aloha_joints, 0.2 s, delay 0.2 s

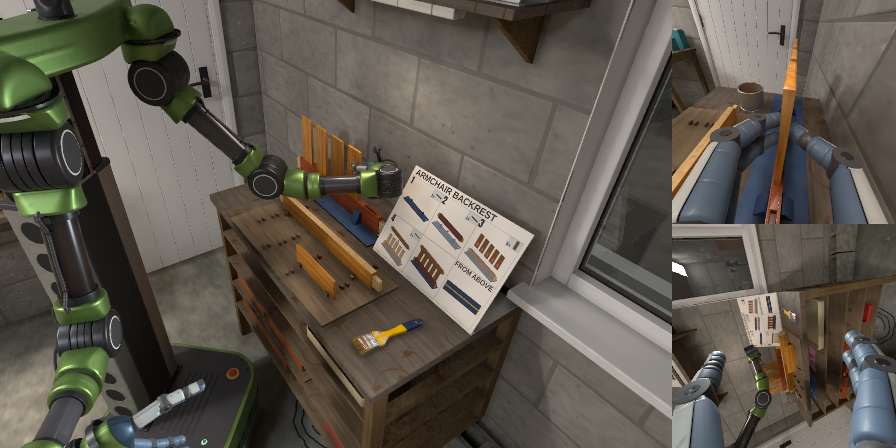R joints 69 8 96 115 -106 115, 403 -459 218, 65 67 -35, -29 -21 -93, 126, tips 0 -75 146, 12 74 147, -12 74 147. L joints 5 37 60 103 93 5, 572 465 209, -70 65 -29, 68 73 0, 3, tips 0 11 144, 12 -9 146, -12 -10 146. Torso joints 610. Base. Camera 712 -810 901, -14 80 -59, 99 17 0
[0.079, 0.642, 1.042, 1.796, 1.616, 0.091, 0.02, 0.000, 0.011, 0.144, 0.012, -0.009, 0.146, -0.012, -0.010, 0.146, 1.204, 0.142, 1.672, 2.008, -1.847, 2.006, 1.00, 0.000, -0.075, 0.146, 0.012, 0.074, 0.147, -0.012, 0.074, 0.147, 0.610, 0.000, 0.000, 0.000]

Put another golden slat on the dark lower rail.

[0.080, 0.643, 1.027, 1.797, 1.612, 0.105, 0.00, 0.000, 0.010, 0.144, 0.012, -0.008, 0.146, -0.012, -0.009, 0.146, 1.203, 0.142, 1.672, 2.008, -1.847, 2.006, 1.00, 0.000, -0.075, 0.146, 0.012, 0.074, 0.147, -0.012, 0.074, 0.147, 0.610, 0.000, 0.000, 0.000]
